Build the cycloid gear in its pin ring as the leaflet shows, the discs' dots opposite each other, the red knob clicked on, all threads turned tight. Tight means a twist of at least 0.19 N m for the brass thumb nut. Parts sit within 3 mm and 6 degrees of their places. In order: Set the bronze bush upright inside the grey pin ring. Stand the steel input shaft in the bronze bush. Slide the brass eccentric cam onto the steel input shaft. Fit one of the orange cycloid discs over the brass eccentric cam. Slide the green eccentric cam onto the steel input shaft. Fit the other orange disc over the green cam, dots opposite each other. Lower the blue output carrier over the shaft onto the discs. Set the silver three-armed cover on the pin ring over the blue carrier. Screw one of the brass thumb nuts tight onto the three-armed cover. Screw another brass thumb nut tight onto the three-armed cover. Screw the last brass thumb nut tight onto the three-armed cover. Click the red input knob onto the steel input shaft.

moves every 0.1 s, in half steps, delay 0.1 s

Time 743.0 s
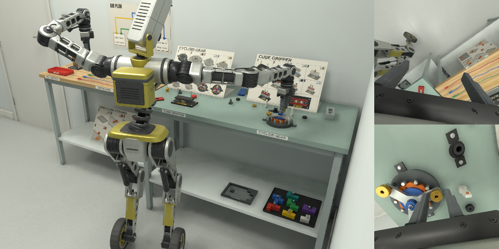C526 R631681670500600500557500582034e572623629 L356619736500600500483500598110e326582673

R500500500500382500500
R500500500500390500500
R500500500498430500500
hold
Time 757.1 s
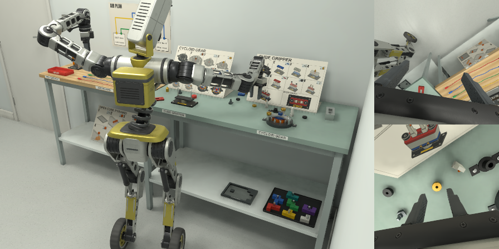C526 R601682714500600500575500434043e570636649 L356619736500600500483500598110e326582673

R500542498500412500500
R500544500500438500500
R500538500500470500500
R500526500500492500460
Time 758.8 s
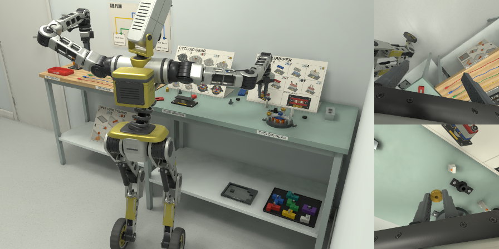C526 R608672696501600501596499529023e572627636 L356619736500600500483500598110e326582673

R552498389498414500500
R551500387500412500500
R551500387500414500500
R552498389500418500500
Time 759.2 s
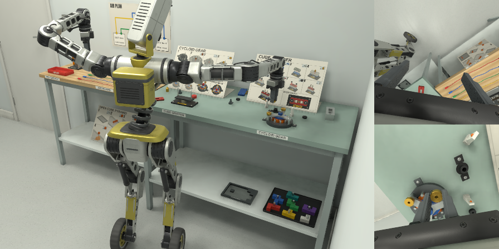C526 R619672672500600500561500579023e570614621 L356619736500600500483500598110e326582673

R552500389498424500500
R549502394498434500500
R537502419500454500500
R525504445500472498500
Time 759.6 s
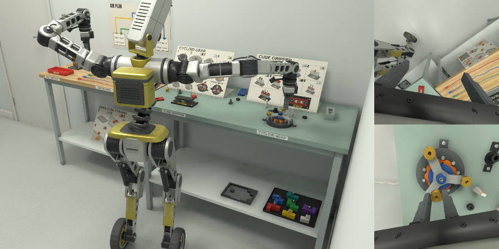C526 R629672650500600500514500599023e567606614 L356619736500600500483500598110e326582673

R515504471498486498500
R508502486
hold
hold
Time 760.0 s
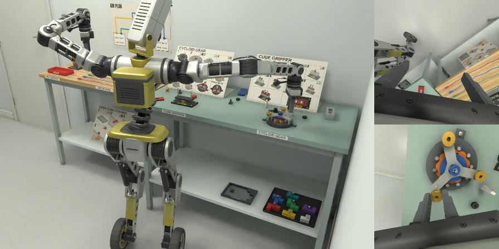C526 R631673644500600500506500600023e567606613 L356619736500600500483500598110e326582673

hold
R498524500500476500500
R498546498500456500500
R500546500500466500500
R500528502
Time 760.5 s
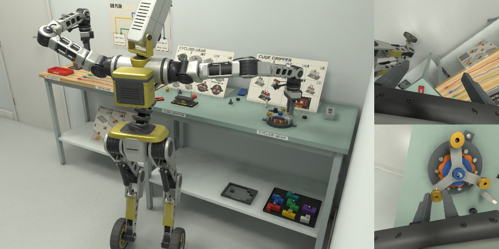C526 R631677644500600500490500599023e567607614 L356619736500600500483500598110e326582673

R500512500
R500504500
hold
hold
R500504500502548500500
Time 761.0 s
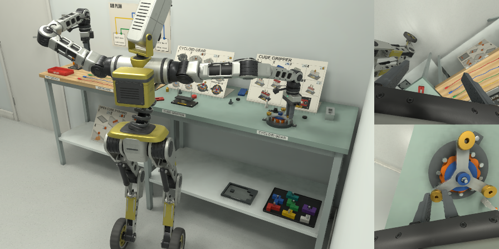C526 R631681644500600500484500599023e568608614 L356619736500600500483500598110e326582673

R500504500502596500500
R500504500502616500500e500500498
R500504500502618500500
R500504500502620500500
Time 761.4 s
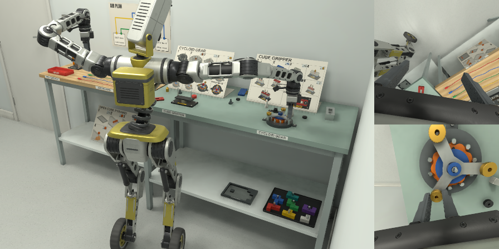C526 R631681644500600500537500593023e568608614 L356619736500600500483500598110e326582673

R500504500502620500500
R500504500502620500500
R500504500502620500500
R500504502500620500500
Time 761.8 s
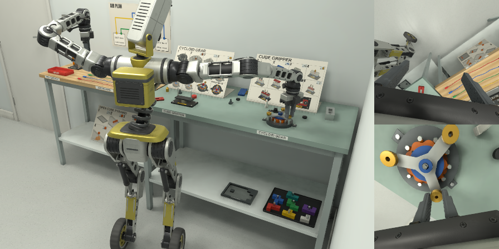C526 R631681644500600500595500532023e568607615 L356619736500600500483500598110e326582673

R500504502500618500500
R500502500502618500500e502502498
R500502500502620500500
R500502500500620500500
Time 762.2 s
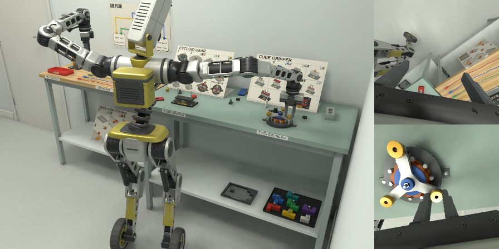C526 R631681644500600500586500449023e568606615 L356619736500600500483500598110e326582673

R502502500500618500500
R502502502500616500500
R502502500500618500500
R502502500502618500500
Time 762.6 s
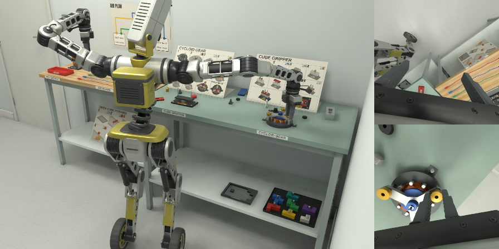C526 R631681644500600500517500401023e568606616 L356619736500600500483500598110e326582673

R502502500502618500500
R502502500502616500500
R502502500502616500500
R502502500500618500500
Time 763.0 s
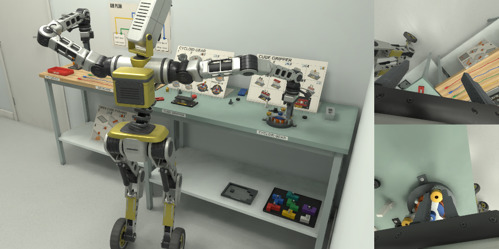C526 R631681644500600500436500423023e568604617 L356619736500600500483500598110e326582673

R502502500500618500500
R502502500500618500500e501498504
R502502500500618500500
R500502500500618500500
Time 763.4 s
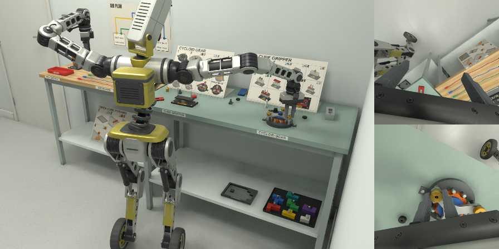C526 R631681644500600500400500498023e568603618 L356619736500600500483500598110e326582673

R500502500500610500500
R500502500500570500500
hold
hold
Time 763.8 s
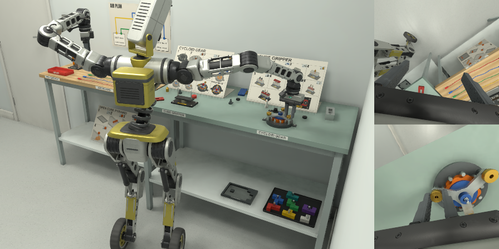C526 R631681644500600500424500565023e568601620 L356619736500600500483500598110e326582673

hold
R500502500500500500510
hold
hold
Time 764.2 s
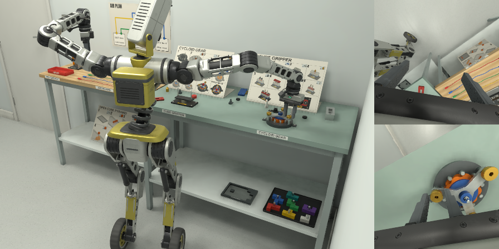C526 R631681644500600500425500566033e568601620 L356619736500600500483500598110e326582673

hold
R500500500500474500500
R502500500500430500500
R502500500500398500500
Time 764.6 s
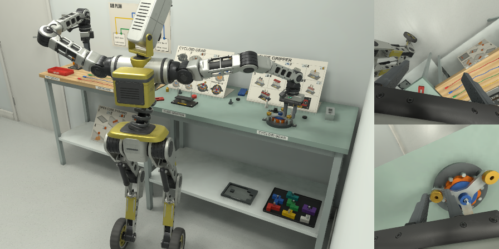C526 R631681644500600500417500555033e568601620 L356619736500600500483500598110e326582673

R500498500500386500500
R498500500500384500500
R500500500500384500500
R500500500500384500500
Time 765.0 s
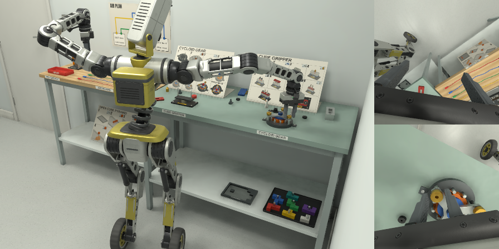C526 R631681644500600500403500476033e568603618 L356619736500600500483500598110e326582673

R500500500500384498500e502512489
R500500500500384500500
R500500500500384500500
R500500500500384500500
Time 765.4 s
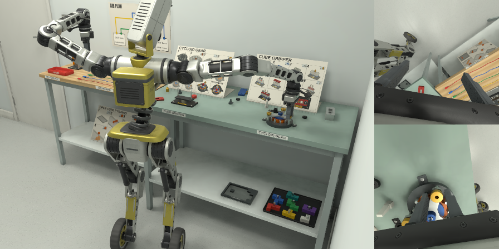C526 R631681644500600500454500411033e568605617 L356619736500600500483500598110e326582673

R500500500500384500500
R500500500500384500500
R500500500500386500500
R500500500500386500500
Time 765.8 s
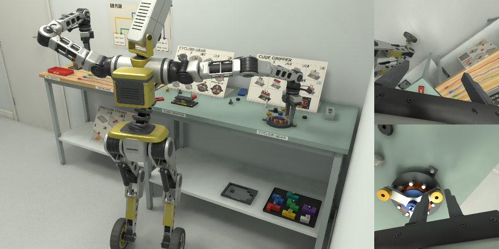C526 R631681644500600500536500407033e568606616 L356619736500600500483500598110e326582673

R500500500500384498500
R500500500500384500500
R500500500500384500500
R500500500500384500500
